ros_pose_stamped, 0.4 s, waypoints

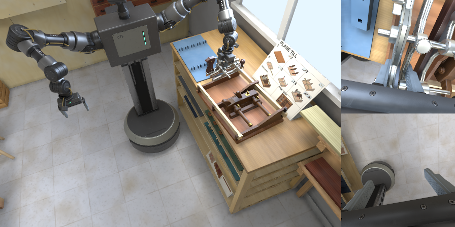R 423 -436 213, 0 0 -100, 0 -100 0, 110. L 427 480 176, 1 -16 -99, 99 10 -1, 31. Base. Camera 1415 -145 1216, -60 15 -79, 35 93 -9
right_pose: {position: {x: 0.4230, y: -0.4361, z: 0.2127}, orientation: {x: 1.000, y: 0.000, z: -0.002, w: 0.001}}
right_gripper: {position: 0.1100}
left_pose: {position: {x: 0.4270, y: 0.4802, z: 0.1760}, orientation: {x: 0.668, y: 0.739, z: -0.056, w: 0.057}}
left_gripper: {position: 0.0305}
base: {forward: 0.0000, left: 0.0000, turn_left: 0.000}

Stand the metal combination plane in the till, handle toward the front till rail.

right_pose: {position: {x: 0.4193, y: -0.4371, z: 0.2138}, orientation: {x: 1.000, y: 0.000, z: 0.000, w: 0.000}}
left_pose: {position: {x: 0.4236, y: 0.4794, z: 0.1826}, orientation: {x: 0.669, y: 0.739, z: -0.054, w: 0.062}}
left_gripper: {position: 0.0014}
base: {forward: 0.0219, left: 0.0000, turn_left: 0.004}
